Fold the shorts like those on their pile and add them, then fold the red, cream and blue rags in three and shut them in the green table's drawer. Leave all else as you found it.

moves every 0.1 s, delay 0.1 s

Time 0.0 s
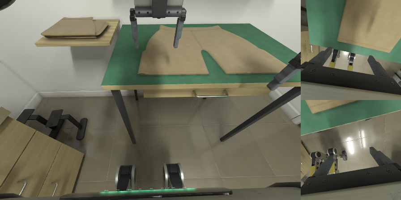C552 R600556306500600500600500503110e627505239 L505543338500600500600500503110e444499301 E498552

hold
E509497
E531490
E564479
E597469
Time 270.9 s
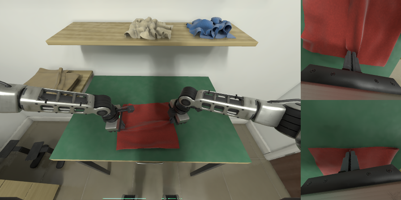C550 R529633325487599507526510404014e597562286 L465633317514598511503510401007e398543290 E500550

R500497504 L500497504
R500494504500501500500 L500494505
R500491506499501500503 L500491507499500500503
R499486511498502500500 L499487512498500500500
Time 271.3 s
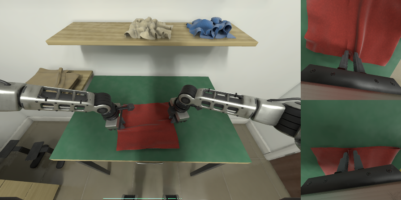C550 R529632327487599507525510404016e597562287 L465632319514598511503510401016e399543290 E500550

R499483516498502501504e495490510 L498484517497500500505
R498485520497503501500 L498485522497500500500
R498490523497504500506 L497490526497499500505
R497493526497504500500 L497493530497499500500
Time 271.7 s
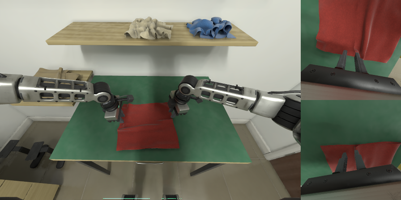C550 R529625333486599504522507403023e595558290 L464626326514599507503507400024e399539292 E500550

R496495527497504500505 L496495531497499500505
R496496528497503500500 L496496532497499500500
R496498528497503500500 L496498531497499500500
R496501527498504499500 L497501530497500501500
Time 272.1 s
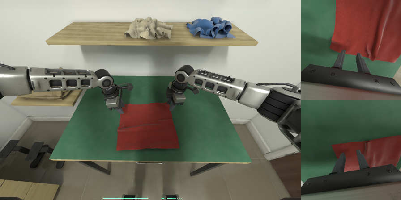C550 R527623344486599500517502401034e587557295 L463623339514599503504502400034e404539295 E500550

R496504525498504499500 L498505529498500502500e523504512
R497510523499504498500 L498511526499500502500e524506511
R498514521499503498500 L497514523499500502503
R499514516500502498500 L498514517499500502500
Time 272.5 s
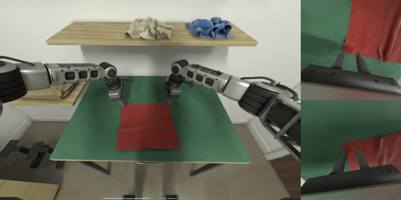C550 R526625355488599497511498401034e575557300 L462625351512599499504498400034e414542300 E500550

R499510510500502499500 L499510511
R500505505 L500505505
R500502502
hold
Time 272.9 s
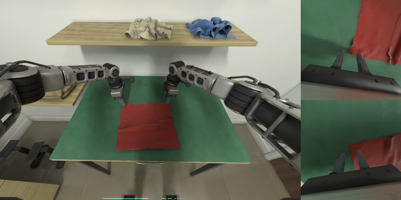C550 R525630360489599496508497400034e567558301 L461630356511599498504497400037e420546302 E500550

L500500500
hold
R501502500 L500502500
R501505500 L501505500
R501506500 L501506500
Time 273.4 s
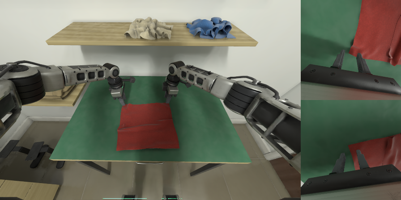C550 R525630360489599497508497400034e567558301 L461630356510599498505498400037e420546302 E500550

R501506500500500499500 L501506500
R501506500 L501506500
R501506500 L501506500
R502506500 L501505500
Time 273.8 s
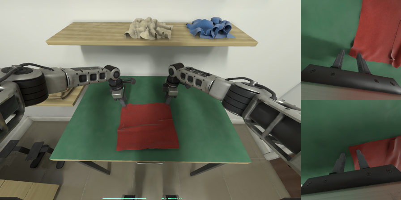C550 R526633360490599497508497400034e566559301 L462633356510599498504498400037e421547302 E500550

R501505500 L501505500
R500504500 L501505500
R500504500 L500504500
R500504500 L500504500
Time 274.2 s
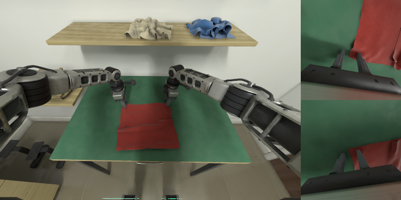C550 R526635360490599496508497400034e565560301 L462635356510599498504498400037e422549302 E500550

R500504500 L500504500
R500504500 L500504500
R500504500 L500504500
R500504500 L500504500
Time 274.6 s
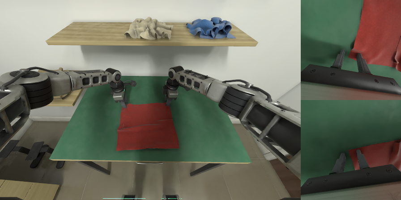C550 R526637360490599497508497400034e564560301 L462636356510599498504498400037e423550301 E500550

R500504500 L500505500
R500501501 L500501501
R500501500 L500501500
hold
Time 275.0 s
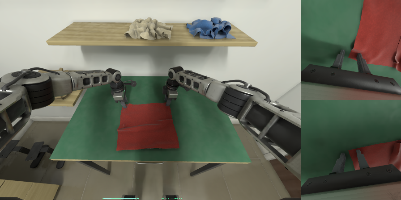C550 R526637360490599496508497400034e563560301 L462636356510599498504497400037e424550302 E500550

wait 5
R500502500 L500502500
L500503500
R500502500500500500496 L500503500500499500493
R500503499 L500503499
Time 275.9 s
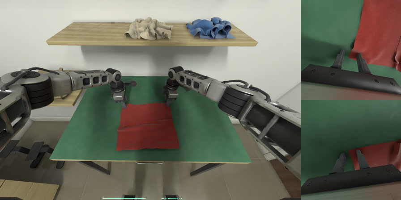C550 R526637360490599497508497400034e563560301 L462636356510599498505498400037e423550302 E500550

R500503499500500500493 L500503499500500500492
R500503498 L500503499
R500503499501500500493 L500503499500500500492
R500503498 L500503498
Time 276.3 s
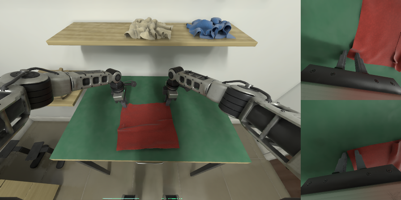C550 R526637359490599496508497400019e564561301 L462636355510599497505497400019e423550302 E500550

R500503499500500501491 L499503498500500500494
R500503498 L499503498
R500503497500500500496 L499503498500500500495
R500504496 L499503497
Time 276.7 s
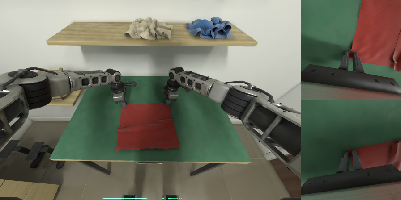C550 R526637359490599497508498400007e566561300 L462636355510599497505497400007e422550301 E500550

R500504496 L499504497500500500495
R500504495 L499503496
R500504495 L499504496
L499504496
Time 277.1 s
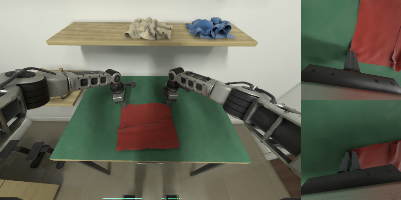C550 R526637358490599498508499400007e567561300 L462636354511599498505498400000e421550301 E500550

R500504496
hold
L499504497499500501500
hold
